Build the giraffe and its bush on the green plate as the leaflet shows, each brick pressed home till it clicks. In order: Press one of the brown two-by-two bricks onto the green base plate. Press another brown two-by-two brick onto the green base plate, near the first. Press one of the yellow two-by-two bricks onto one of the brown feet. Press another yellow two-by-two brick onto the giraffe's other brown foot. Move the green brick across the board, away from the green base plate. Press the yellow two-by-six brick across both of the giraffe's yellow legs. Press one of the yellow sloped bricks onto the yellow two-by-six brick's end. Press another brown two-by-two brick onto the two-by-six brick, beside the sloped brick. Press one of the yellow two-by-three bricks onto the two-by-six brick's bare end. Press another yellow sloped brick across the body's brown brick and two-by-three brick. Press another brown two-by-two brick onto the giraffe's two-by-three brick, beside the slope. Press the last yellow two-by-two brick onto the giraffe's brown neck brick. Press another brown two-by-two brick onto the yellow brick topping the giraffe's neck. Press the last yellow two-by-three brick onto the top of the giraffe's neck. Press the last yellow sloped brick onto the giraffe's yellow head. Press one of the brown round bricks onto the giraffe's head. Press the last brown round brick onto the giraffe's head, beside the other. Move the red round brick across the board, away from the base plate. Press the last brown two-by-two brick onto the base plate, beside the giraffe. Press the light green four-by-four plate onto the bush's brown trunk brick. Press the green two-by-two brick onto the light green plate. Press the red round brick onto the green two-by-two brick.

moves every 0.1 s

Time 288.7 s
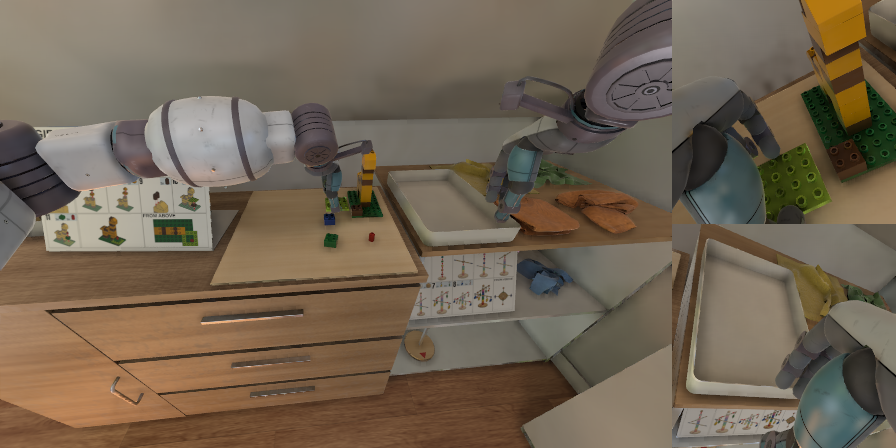C536 R579555340500600500539500592045t522525653i529590655m506591654e657511239 L505583389513599501507500400033t524479638i524406639m509445579e388533326

L539507510500504499500e532500516
L530510509501502499500
L516508506
hold
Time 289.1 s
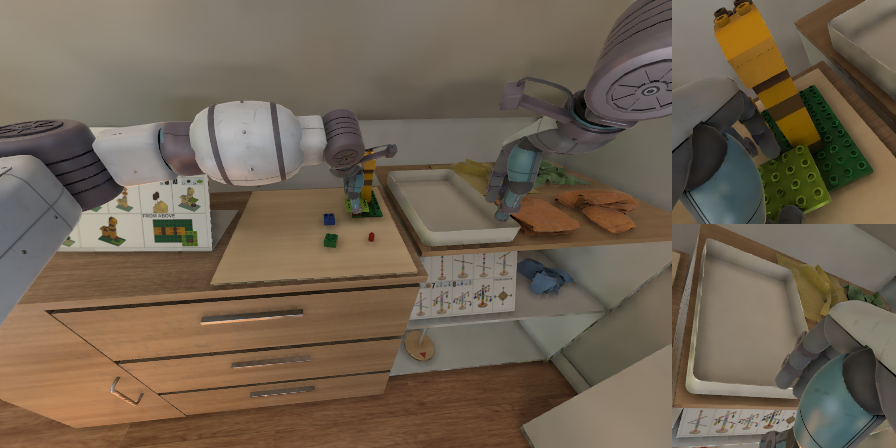C536 R579556340500600500539500592045t522525653i529590655m506591654e656511239 L518586392514599500502500400033t524479638i524406639m509445579e399533332

L499500500
hold
hold
hold
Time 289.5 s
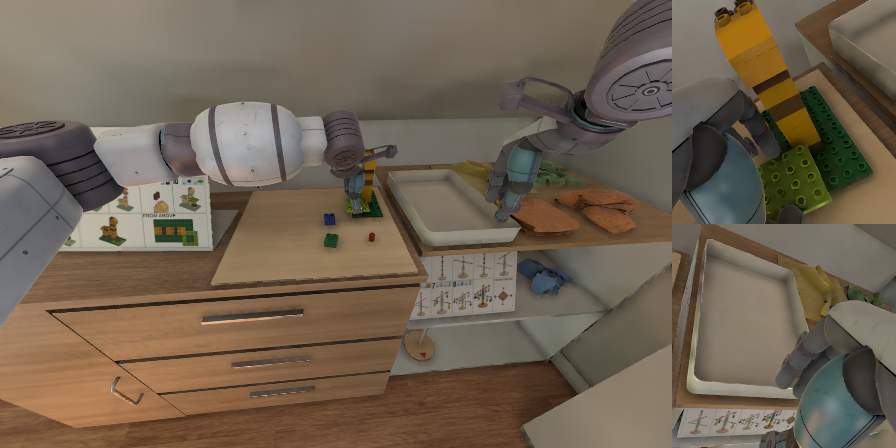C536 R579555340500600500539500592045t522525653i529590655m506591654e657511239 L518586393514599501503501400033t524479638i524406639m509445579e399534332

L500501501
L500502502
L500502503
L500502503
